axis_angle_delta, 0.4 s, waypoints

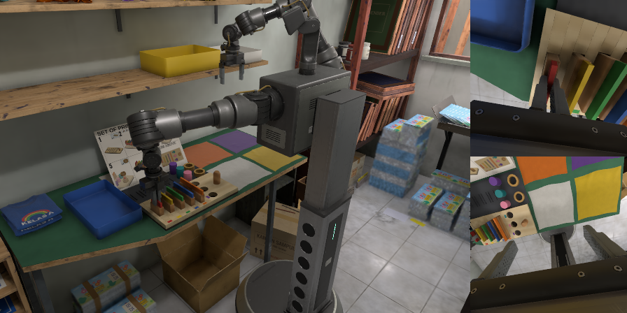R 458 7 489, 0 0 -100, 0 -100 0, 110. L 360 516 82, 0 0 -100, 3 -100 0, 7. Base. Camera -699 1100 895, 64 -62 -46, -69 -72 2

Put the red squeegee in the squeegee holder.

right position: -0.1 -0.1 0.1; rotation: 0.68 -0.74 -0.04 0.1
left position: 0.0 0.0 0.0; rotation: 0.25 0.96 -0.07 0.2; gripper: 4.7
base: 0.0 0.0 0.0
